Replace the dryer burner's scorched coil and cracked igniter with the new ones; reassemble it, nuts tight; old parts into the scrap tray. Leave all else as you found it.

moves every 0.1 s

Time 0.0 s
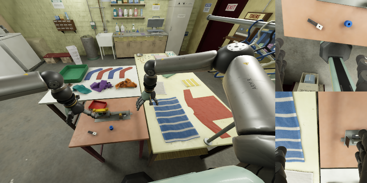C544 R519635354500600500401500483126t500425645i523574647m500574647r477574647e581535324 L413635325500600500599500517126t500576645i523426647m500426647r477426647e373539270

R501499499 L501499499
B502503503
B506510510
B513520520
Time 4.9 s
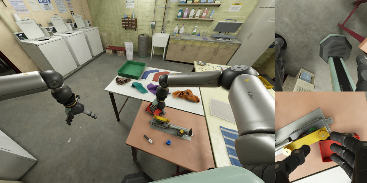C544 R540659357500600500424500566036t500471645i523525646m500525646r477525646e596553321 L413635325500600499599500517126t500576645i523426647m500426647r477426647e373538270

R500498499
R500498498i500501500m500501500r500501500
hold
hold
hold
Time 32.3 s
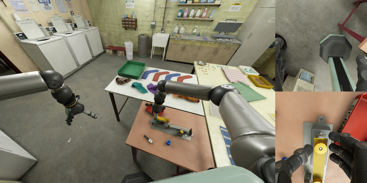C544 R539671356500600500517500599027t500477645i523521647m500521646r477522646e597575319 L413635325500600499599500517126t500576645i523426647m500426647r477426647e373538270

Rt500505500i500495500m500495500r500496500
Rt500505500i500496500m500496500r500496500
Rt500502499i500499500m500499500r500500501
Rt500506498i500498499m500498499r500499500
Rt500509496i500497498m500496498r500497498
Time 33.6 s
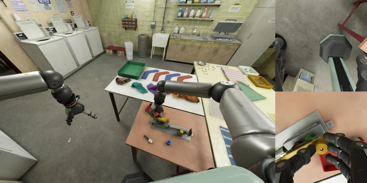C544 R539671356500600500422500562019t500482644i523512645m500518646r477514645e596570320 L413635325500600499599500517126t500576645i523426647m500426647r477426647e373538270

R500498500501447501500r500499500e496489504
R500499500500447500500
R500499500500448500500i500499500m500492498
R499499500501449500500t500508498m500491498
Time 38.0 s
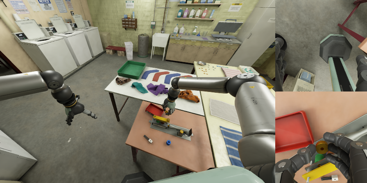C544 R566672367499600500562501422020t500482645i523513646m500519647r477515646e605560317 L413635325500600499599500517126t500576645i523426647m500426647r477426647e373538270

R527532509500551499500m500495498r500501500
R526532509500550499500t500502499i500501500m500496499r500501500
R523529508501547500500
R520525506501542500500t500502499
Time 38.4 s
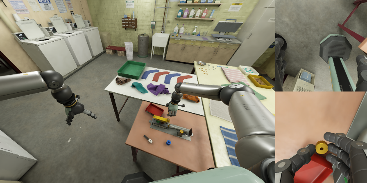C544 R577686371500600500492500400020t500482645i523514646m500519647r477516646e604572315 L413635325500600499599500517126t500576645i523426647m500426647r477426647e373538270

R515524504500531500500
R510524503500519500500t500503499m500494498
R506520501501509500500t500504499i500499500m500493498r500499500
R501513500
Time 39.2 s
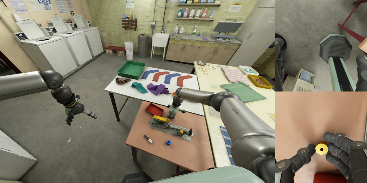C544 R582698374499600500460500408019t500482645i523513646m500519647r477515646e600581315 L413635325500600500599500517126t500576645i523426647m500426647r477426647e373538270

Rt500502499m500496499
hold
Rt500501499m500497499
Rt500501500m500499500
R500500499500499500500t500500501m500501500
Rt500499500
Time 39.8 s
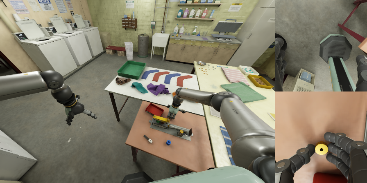C544 R582698374499600500461500408021t500481645i523514646m500519647r477516646e600581315 L413635325500600499599500517126t500576645i523426647m500426647r477426647e373538270

R500499499500500500500i500501500m500501500r500501500
Rt500498500i500502500m500501500r500502500
R500497499t500496500i500504500m500503500r500504500e496497503
R499487498t500492500i500508500m500507500r500507500
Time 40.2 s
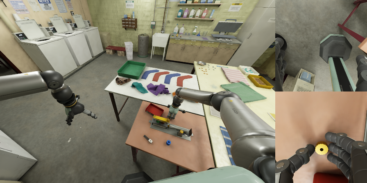C544 R582697373499600500461500408025t500479645i523517646m500521647r477519646e600581315 L413635325500600499599500517126t500576645i523426647m500426647r477426647e373538270

R498475497500503500500t500492500i500509501m500507500r500508501
R497470493500516500500t500495500m500504500
R494470489500530500500i500505500
R492471486500540500500
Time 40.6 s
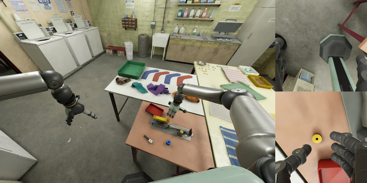C544 R580685371499600501435500424037t500473645i523525647m500527647r477525647e607575313 L413635325500600499599500517126t500576645i523426647m500426647r477426647e373538270

R491472486499545500500
R490472485499548500500m500499499
R490472484499548500500e510493494
R490472484500548500500e510492494
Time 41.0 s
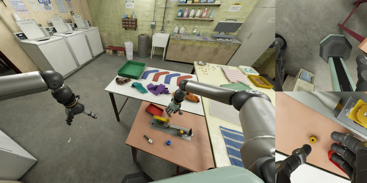C544 R576673364500600500401500484036t500473645i523526646m500526646r477525647e613573308 L413635325500600499599500517126t500576645i523426647m500426647r477426647e373538270

R489474484500548500500
R489479483499548500500
R490486483499548501500e503493499
R490491485499548500500e502489500
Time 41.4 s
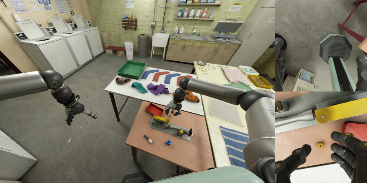C544 R571666358500600501415499553036t500473645i523526646m500525646r477525647e617570306 L413635325500600499599500517126t500576645i523426647m500426647r477426647e373538270

R490493486500548500500e500491502
R490496485499548500500
R491497485499549501500e500499500
R492500486500548500500e500498500
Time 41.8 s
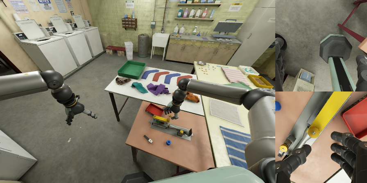C544 R567664352499600500471500596036t500473645i523526646m500525646r477525647e618568305 L413635325500600499599500517126t500576645i523426647m500426647r477426647e373538270

R493501488500545500500e499500501
R493506489500533500500
R494510491500521500500
R496514494500510500500
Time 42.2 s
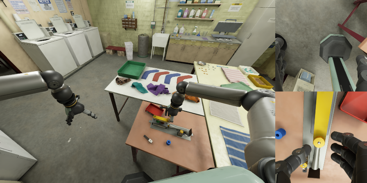C544 R565668348500600500514500599036t500473645i523526646m500525646r477525647e618569305 L413635325500600499599500517126t500576645i523426647m500426647r477426647e373538270

R498516497
R500510498
hold
R500499499
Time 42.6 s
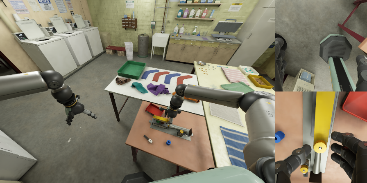C544 R565671348500600500515500599036t500473645i523526646m500525646r477525647e618571305 L413635325500600499599500517126t500576645i523426647m500426647r477426647e373538270

hold
Rt500502499i500499500m500499500r500497499
R499499499t500506499i500495500m500496500r500494499
Rt500505500i500492501m500492501r500494500
Rt500504500i500496500m500496500
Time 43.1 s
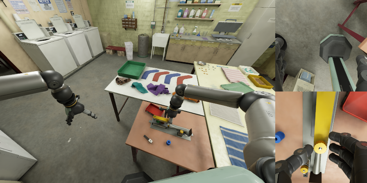C544 R564671348500600500514500599027t500477645i523521647m500521647r477520647e618571305 L413635325500600499599500517126t500576645i523426647m500426647r477426647e373538270

Rt500504500i500495500m500495500r500496500
R500499498t500505500i500496500m500496500r500496500
Rt500501500i500499500m500499500r500499500
R500499499t500505498i500498499m500498499r500498499
Rt500510496i500496498m500495498r500496498
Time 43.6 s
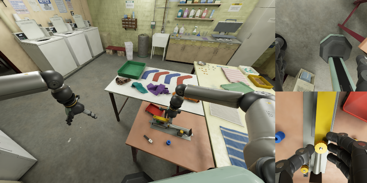C544 R564671348500600500514500599022t500479645i523518647m500519647r477517647e618571305 L413635325500600499599500517126t500576645i523426647m500426647r477426647e373538270

Rt500513495i500494498m500493498r500494498
R500499499500497500500m500493497
R500499500500478500500t500512496i500496499m500491497r500495499
R500499500500458500500i500497499m500490497
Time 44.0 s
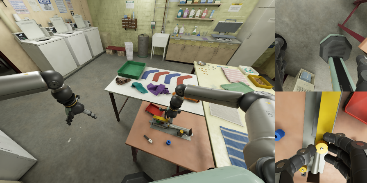C544 R564672347500600500501500600019t500482644i523512645m500519646r477511645e617571306 L413635326500600499599500517126t500576645i523426647m500426647r477426647e373538270

R500498501501448501500m500489497
R500499501501445501500t500512496i500498500e498491504
R500499500500446500500r500499500
R499498500500446500500
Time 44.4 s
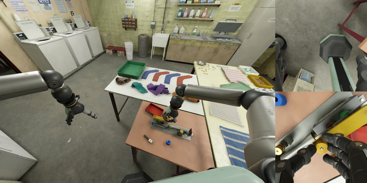C544 R564671348500600500431500572018t500483644i523510644m500519647r477509644e617568307 L413635326500600499599500517126t500576645i523426647m500426647r477426647e373538270

R499499500501446500500t500510496
R499499500501445500500t500508497i500501500m500491497r500501500
R499499500500445500500t500506498i500502501m500492498r500502501e495494505
R498499499500446500500t500505498i500503501m500493498r500503501
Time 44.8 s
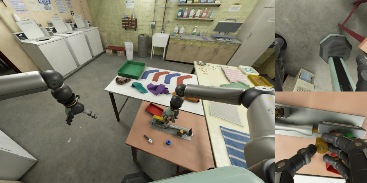C544 R564671348500600500400500501019t500483644i523510645m500519647r477510644e617566307 L413635326500600499599500517126t500576645i523426647m500426647r477426647e373538270

R498499499501446500500t500504499m500492498
R499499499501446500500e496492505
R499499499500446500500
R500499499500446500500t500506498
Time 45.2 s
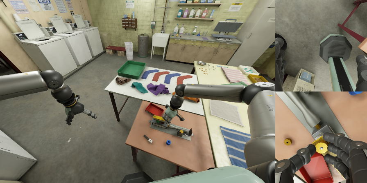C544 R564671348500600500429500429019t500482645i523512645m500518647r477512645e616562308 L413635325500600499599500517126t500576645i523426647m500426647r477426647e373538270

R500499499500446500500
R500499498501446500500
R500499498501446500500e494492506
R500500498500446500500
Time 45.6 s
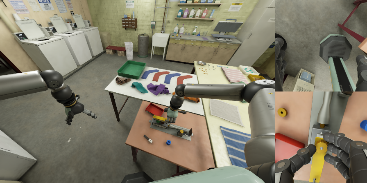C544 R564671348499600500502501400019t500482644i523512645m500518647r477512645e615560309 L413634325500600499599500517126t500576645i523426647m500426647r477426647e373538270

R500499499500446500500t500505498
R500499499500446500500t500505499
R500499498501447500500
R501499499501446500500
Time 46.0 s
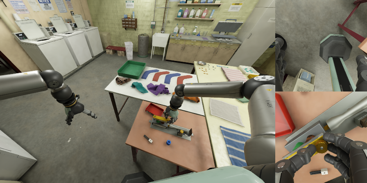C544 R564670348500600500574500432019t500482645i523512645m500518647r477512645e614557310 L413634325500600499599500517126t500576645i523426647m500426647r477426647e373538270

R501500499500447500500m500493498e497499502 Le501499502
R500500499500446500500t500504499m500494499r500501501
R500500499501448500500t500503499i500501501m500495499e499503500 Le502499503
R500499499501446500500t500502500i500502501r500502501
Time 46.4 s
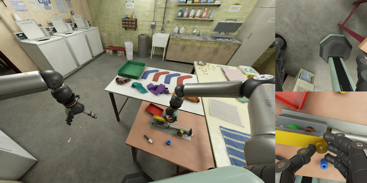C544 R564671348500600500600500504019t500482645i523513645m500519647r477513646e614557311 L413635325500600499599500517126t500576645i523426647m500426647r477426647e373538270

R501499499500446500500t500501500
R501500499500450500500m500496498
R500500499500469500500t500501499i500501500m500496499
R500499499500488500500r500501500
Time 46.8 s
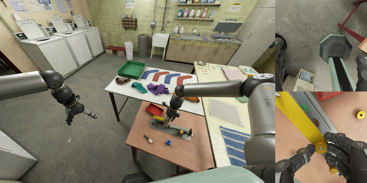C544 R564671348500600500576500565020t500480645i523514646m500518647r477513646e613556311 L413635325500600499599500517126t500576645i523426647m500426647r477426647e373538270

Ri500501500m500497499
Rm500496499
Rt500503499m500497499
Rt500501500m500499500
R500499499500501500500t500499500m500501500
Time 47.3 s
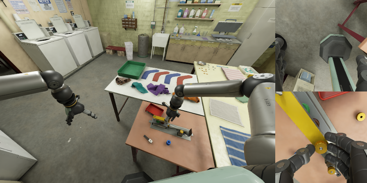C544 R564671348500600500575500566021t500480645i523515646m500518647r477514646e613556311 L413635325500600499599500517126t500576645i523426647m500426647r477426647e373538270

R500499499500502500500r500501500
R500499499500506500500t500499500i500501500m500501500
R500499499500524500500t500499500i500502500m500501500r500502500
R500499499500543500500t500497500i500504500m500503500r500504500
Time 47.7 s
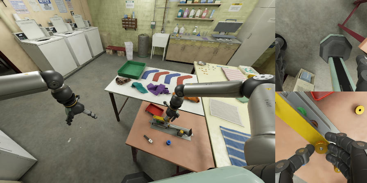C544 R564671348500600500589500545024t500479645i523516646m500520647r477516646e613556311 L413635325500600499599500517126t500576645i523426647m500426647r477426647e373538270

R501500499500552500500t500494500i500507500m500506500r500508500
R500500499500554500500i500507500m500505499e500506500
R500499499500555500500t500498499m500503499r500505500
R499498499500554500500r500503500
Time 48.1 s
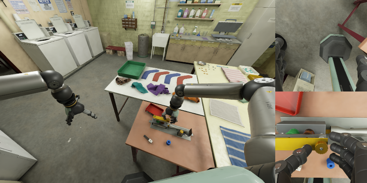C544 R564671348499600500594501466033t500474645i523523646m500524646r477523646e615559310 L413635325500600499599500517126t500576645i523426647m500426647r477426647e373538270

R500499499500555500500
R500500498500554500500
R500499499500554500500
R500499499500555500500e499506500
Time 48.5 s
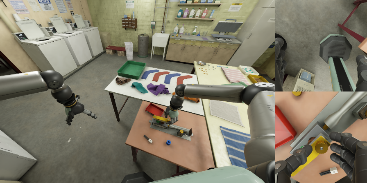C544 R564671348499600501540501408032t500475644i523524646m500525646r477524646e616563308 L413635325500600499599500517126t500576645i523426647m500426647r477426647e373538270

R500499499499555500500m500499500
R500499499499555500500
R500500498500554500500
R500500499500555500500e499506500
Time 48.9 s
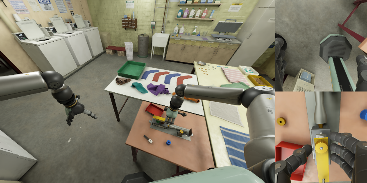C544 R564672348499600500461500408032t500475644i523524646m500524646r477524646e617567307 L413636325500600499599500517126t500576645i523426647m500426647r477426647e373538270

R501499499500555500500
R500499499500556500500
R500499499500554500500
R500499499499555500500e498505501
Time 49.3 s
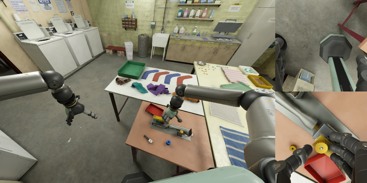C544 R564671348500600500406500467032t500475644i523524646m500524646r477524646e617569306 L413635325500600499599500517126t500576645i523426647m500426647r477426647e373538270

R500499499499555500500
R500499499500554500500
R500499499500555500500e499505500
R500499499500554500500
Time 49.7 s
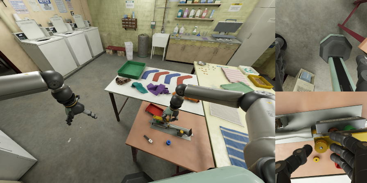C544 R564671348500600500411499545032t500475644i523524646m500524646r477524646e618571305 L413635325500600499599500517126t500576645i523426647m500426647r477426647e373538270

R500499499500556500500
R500499498500555500500
R500499498500554500500e498503501
R500499499500555500500
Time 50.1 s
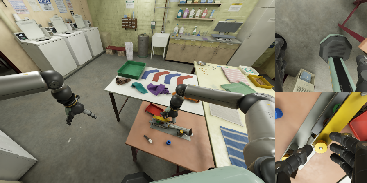C544 R564671348500600500473500596032t500475644i523524646m500524646r477524646e618573305 L413635325500600499599500517126t500576645i523426647m500426647r477426647e373538270

R500499499500555500500
R500500499500550500500
R500499499500532500500
R500499499500512500500
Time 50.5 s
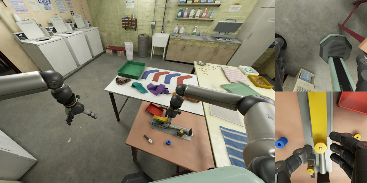C544 R564671348500600500531500595032t500475644i523524646m500524646r477524646e618575304 L413635325500600499599500517126t500576645i523426647m500426647r477426647e373538270

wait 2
Rt500501500i500499500m500499500r500499500
Rt500504500i500496500m500496500r500496500
hold
Ri500496500m500496500r500496500
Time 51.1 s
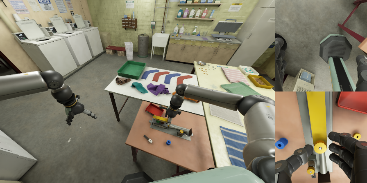C544 R564671348500600500531500595026t500477644i523521646m500521646r477521646e618575304 L413635325500600499599500517126t500576645i523426647m500426647r477426647e373538270

Rt500504500i500496500m500496500r500496500
Rt500501500i500496500m500496500r500496500
Rt500502500i500501500m500501500r500500499
Rt500505498i500500499m500499499r500499499
